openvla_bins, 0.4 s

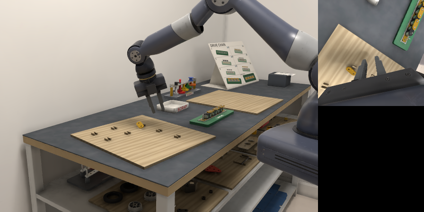R -5 8 1194, 28 87 41, 95 -32 2, 25. Base. Camera 381, 1 -97 -25

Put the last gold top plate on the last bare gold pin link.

100 132 117 134 103 111 59 128 128 128
